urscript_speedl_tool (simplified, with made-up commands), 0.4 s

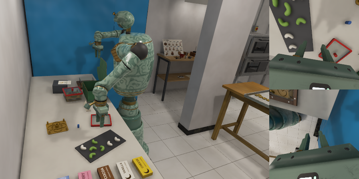R -331 495 1874, -1 100 0, -79 0 62, 31. L -138 630 910, 0 100 -1, -52 1 86, 49. Base. Camera 715, 4 40 91, 99 -10 0

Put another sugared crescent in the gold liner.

right: speedl(in_tool([0.000, 0.000, 0.000, 0.00, 0.00, 0.00]), a=5)
right: rq_move(183)
left: speedl(in_tool([-0.128, -0.191, 0.032, 0.00, 0.00, -0.52]), a=5)
left: rq_move(141)
set_base([0.000, 0.000, 0.000])
